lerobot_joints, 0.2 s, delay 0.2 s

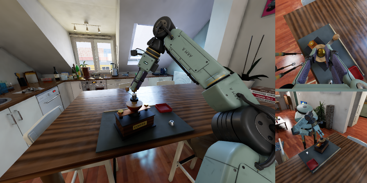R joints 42 122 -53 73 -45 106 -27, 655 128 237, 2 48 -88, 100 -5 0, 25. Torso joints 600. Base. Head 13 19. Camera 247 21 353, 92 21 -32, 22 -97 0
{"j1.pos": 42.3, "j2.pos": 121.9, "j3.pos": -52.8, "j4.pos": 72.8, "j5.pos": -45.5, "j6.pos": 105.6, "j7.pos": -27.4, "grip.pos": 21, "t1.pos": 600.2, "forward.pos": 0.0, "left.pos": 0.0, "turn_left.pos": 0.0, "pan.pos": 12.9, "tilt.pos": 19.0}

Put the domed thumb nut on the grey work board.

{"j1.pos": 44.6, "j2.pos": 121.3, "j3.pos": -49.0, "j4.pos": 78.1, "j5.pos": -50.7, "j6.pos": 102.8, "j7.pos": -12.2, "grip.pos": 13, "t1.pos": 599.9, "forward.pos": -0.1, "left.pos": 0.0, "turn_left.pos": 0.0, "pan.pos": 12.9, "tilt.pos": 19.0}
